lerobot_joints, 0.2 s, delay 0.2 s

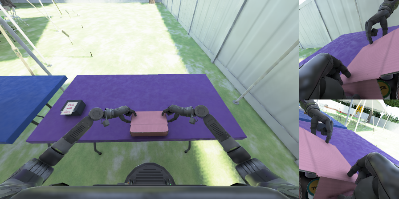R joints 15 34 -25 95 87 -54 -36, 422 -112 863, -7 50 -86, 63 70 35, 26, tips 16 19 125, 15 76 126, 6 43 74, -10 41 66, -21 39 60. L joints 15 40 -31 98 90 -45 -33, 416 118 864, -4 -51 -86, -66 66 -36, 24, tips 16 -20 124, 15 -75 126, 7 -43 74, -10 -40 66, -22 -39 60. Torso joints 363. Base. Head 0 49. Camera 71 0 1453, 66 0 -75, 0 -100 0
{"right_j1.pos": 15.3, "right_j2.pos": 34.1, "right_j3.pos": -25.1, "right_j4.pos": 94.9, "right_j5.pos": 87.3, "right_j6.pos": -54.4, "right_j7.pos": -36.1, "right_grip.pos": 27, "right_thumb_x.pos": 16.1, "right_thumb_y.pos": 18.7, "right_thumb_z.pos": 124.6, "right_index_x.pos": 14.9, "right_index_y.pos": 75.8, "right_index_z.pos": 125.6, "right_middle_x.pos": 6.4, "right_middle_y.pos": 43.4, "right_middle_z.pos": 74.1, "right_ring_x.pos": -9.5, "right_ring_y.pos": 40.8, "right_ring_z.pos": 66.2, "right_little_x.pos": -21.2, "right_little_y.pos": 39.3, "right_little_z.pos": 59.9, "left_j1.pos": 15.2, "left_j2.pos": 40.3, "left_j3.pos": -30.8, "left_j4.pos": 98.2, "left_j5.pos": 90.1, "left_j6.pos": -45.5, "left_j7.pos": -33.3, "left_grip.pos": 25, "left_thumb_x.pos": 15.9, "left_thumb_y.pos": -20.3, "left_thumb_z.pos": 124.3, "left_index_x.pos": 15.1, "left_index_y.pos": -75.3, "left_index_z.pos": 125.6, "left_middle_x.pos": 6.6, "left_middle_y.pos": -43.1, "left_middle_z.pos": 74.0, "left_ring_x.pos": -10.1, "left_ring_y.pos": -39.8, "left_ring_z.pos": 66.0, "left_little_x.pos": -21.6, "left_little_y.pos": -39.4, "left_little_z.pos": 59.9, "t1.pos": 363.5, "forward.pos": 0.0, "left.pos": 0.0, "turn_left.pos": 0.0, "pan.pos": 0.0, "tilt.pos": 48.6}

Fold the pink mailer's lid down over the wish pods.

{"right_j1.pos": 18.3, "right_j2.pos": 34.4, "right_j3.pos": -27.5, "right_j4.pos": 94.0, "right_j5.pos": 85.4, "right_j6.pos": -57.5, "right_j7.pos": -38.1, "right_grip.pos": 26, "right_thumb_x.pos": 14.7, "right_thumb_y.pos": 18.8, "right_thumb_z.pos": 124.6, "right_index_x.pos": 14.9, "right_index_y.pos": 72.8, "right_index_z.pos": 125.6, "right_middle_x.pos": 6.4, "right_middle_y.pos": 43.4, "right_middle_z.pos": 74.2, "right_ring_x.pos": -9.5, "right_ring_y.pos": 40.8, "right_ring_z.pos": 66.2, "right_little_x.pos": -21.0, "right_little_y.pos": 39.4, "right_little_z.pos": 60.0, "left_j1.pos": 18.8, "left_j2.pos": 40.3, "left_j3.pos": -33.2, "left_j4.pos": 96.7, "left_j5.pos": 88.5, "left_j6.pos": -49.7, "left_j7.pos": -35.2, "left_grip.pos": 26, "left_thumb_x.pos": 15.6, "left_thumb_y.pos": -18.5, "left_thumb_z.pos": 124.3, "left_index_x.pos": 14.9, "left_index_y.pos": -74.5, "left_index_z.pos": 125.5, "left_middle_x.pos": 6.6, "left_middle_y.pos": -43.1, "left_middle_z.pos": 74.0, "left_ring_x.pos": -10.2, "left_ring_y.pos": -39.9, "left_ring_z.pos": 65.5, "left_little_x.pos": -21.3, "left_little_y.pos": -39.4, "left_little_z.pos": 60.0, "t1.pos": 363.3, "forward.pos": 0.0, "left.pos": -0.1, "turn_left.pos": 0.0, "pan.pos": 0.0, "tilt.pos": 48.6}
